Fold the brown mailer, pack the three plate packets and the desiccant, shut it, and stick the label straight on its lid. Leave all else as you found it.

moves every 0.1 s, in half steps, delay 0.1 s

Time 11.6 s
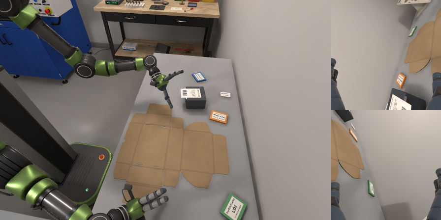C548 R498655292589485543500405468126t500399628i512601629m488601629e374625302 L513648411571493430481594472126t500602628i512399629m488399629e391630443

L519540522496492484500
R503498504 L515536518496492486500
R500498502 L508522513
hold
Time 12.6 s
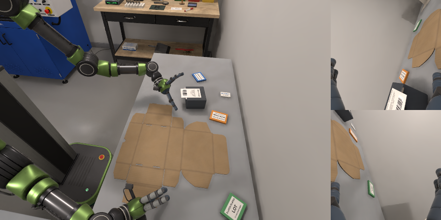C548 R499655293589485543500405468126t500399628i512601629m488601629e375625302 L517655415573484434491595469126t500602628i512399629m488399629e394628444

R494534497 L496532497
R490534499 L494532499
R486526502 L488526500
R470514504 L476518503
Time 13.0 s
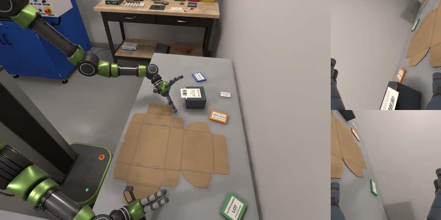C548 R498660292589485543499405468126t500399628i512601629m488601629e376624301 L517660414573484434491594468126t500602628i512399629m488399629e395628444

R455506508 L462508505500502500500
R439502510 L445504509
R429502512t500497497 L435502511
R425500512500502500500t500496497 L429502512t500504497
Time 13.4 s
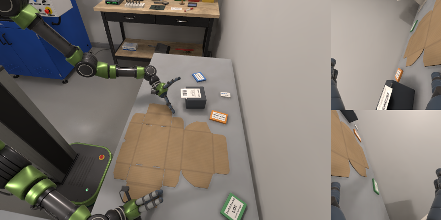C548 R493662293589485543499405468126t500400629i512601629m488601629e371628304 L512662414573484433491594468126t500600629i512399629m488399629e391630444

R423500510 L427502510500502500500
R423502512t500495496 L427502510t500505495
R421502513 L425502510
R421502513t500495495 L425502512502502500500t500506494
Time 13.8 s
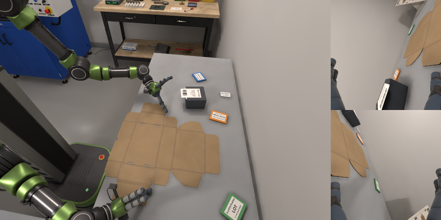C548 R482662295590485542499405468126t500399629i512601629m488601629e359634309 L501662416572484433491594468126t500600629i512399629m488399629e380635443

R421502513500502500500 L425502512
R425502512t500494494 L429504512500504500500t500507494
R429504512 L433504511
R437504511 L439504510t500507493
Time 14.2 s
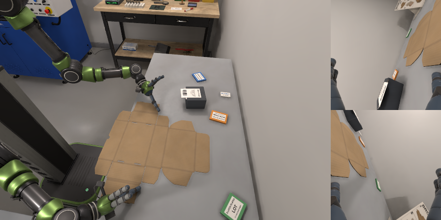C548 R470661297590484541498405468126t500398628i512601629m488601629e348638314 L490662418572484432491595469126t500601628i512399629m488399629e369639442

R445504509t500494494 L448504507
R457504508 L460504505
R469504506 L470504504t500508492
Rt500493493
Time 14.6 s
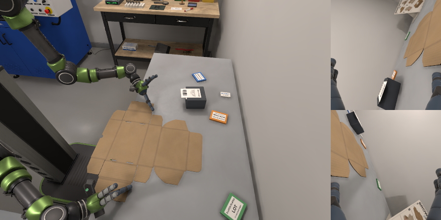C548 R461661298590484541498405468126t500398628i512601629m488601629e341640318 L482661419571484432491594468126t500601628i512399629m488399629e362640441

L488506502502500502500t500508492
hold
Rt500493493 Lt500508492
hold
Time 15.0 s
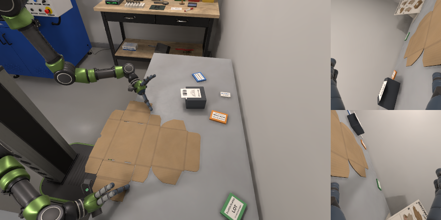C548 R460661298590484541498405467126t500398627i512601629m488601629e339641319 L481661420571483432492594468126t500602628i512399629m488399629e360641440

Lt500509491
R500500498 L498500498
R511494492500500502500t500492492 L503490494500502502500t500509490
R526486482506500503500 L498480482499506504500
R544482468515500504500 L488470469495512509500t500508491
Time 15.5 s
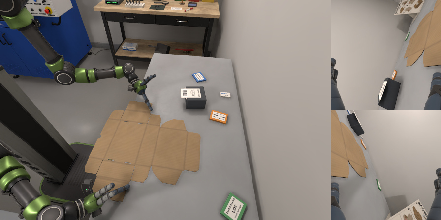C548 R460661298590484541498406467126t500397627i512601629m488601629e340640319 L481661419571483432492594468126t500603627i512399629m488399629e360641440

R559486456525500507500 L466468458491518511500
R565494447535502507500t500499499 L441476449486524514500t500500499
R566504451543502508500t500505505 L420486444482528517500t500495505
R567512459545502508500t500506506 L408496444478530517500t500495505
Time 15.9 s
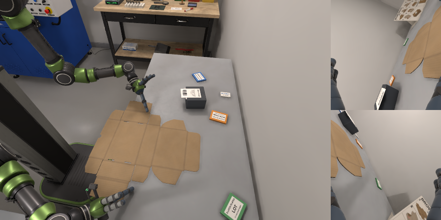C548 R468659292591482539501410457126t500390620i512601629m488601629e348638313 L477657414567484427484593466126t500609621i512399629m488399629e359641440

R571518472545502508500t500505505 L404502446478530517500
R575524488545502508500 L406510450480528515500t500499501
R571524501540502509500 L407516454482528515500
R557520506531502508500 L407522456483526512500
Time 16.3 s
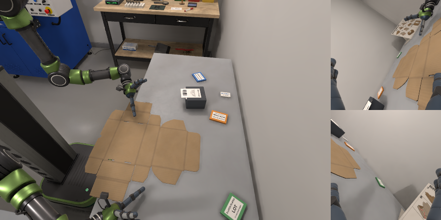C548 R479662287592477533504424435126t500396626i512601629m488601629e362632303 L462657405557482420469586459126t500604626i512399629m488399629e352641438

R537512507521500505500 L412524459483524512500
R519506506 L416528461485522512500
L431528469487518510500
L453532478
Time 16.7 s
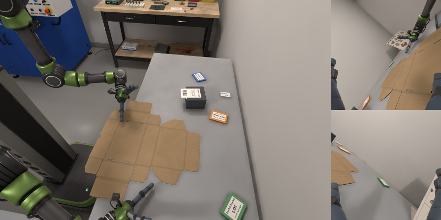C548 R487664287592475529505434425126t500397627i512601629m488601629e373625299 L448661397547478415458580456126t500604626i512399629m488399629e346642436

L472530490494508503500
L487528496
L494524499
L498524500
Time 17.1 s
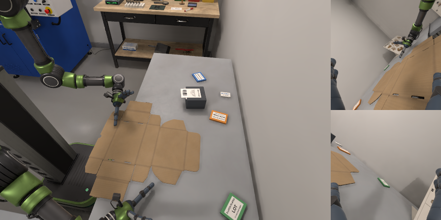C548 R488665287593475529506435425126t500397627i512601629m488601629e373624298 L442665395543476413453576456126t500603627i512399629m488399629e345642436

R498498500 L498520500
L498514500
L498508500t500502498
hold
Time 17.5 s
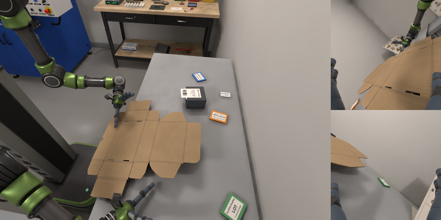C548 R488665287593475529506435425126t500397627i512601629m488601629e374624298 L442669395543476413453576456126t500602628i512399629m488399629e346642436

Lt500502497
Lt500503497
hold
Lt500504496
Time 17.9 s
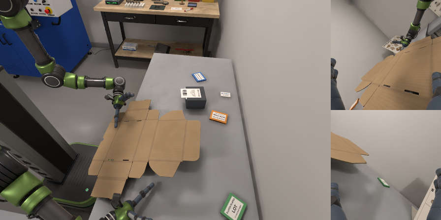C548 R488665287593475529506435425126t500397627i512601629m488601629e374624298 L442669394543476413453576456126t500601628i512399629m488399629e346642436

hold
R499498504 Lt500504496
R502498516500496500500
R508498531500492500500
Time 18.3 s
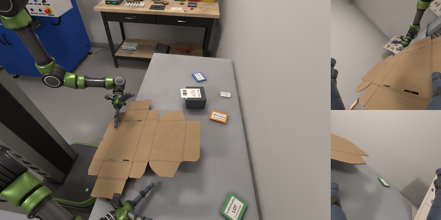C548 R488665287593475529506435425126t500397627i512601629m488601629e374624298 L442669394543476413452576456126t500601628i512399629m488399629e346642436

R518498556498486500500 Lt500506495
R525500579498480500500
R529500593498478502500 Lt500504496
R527498593498480502500
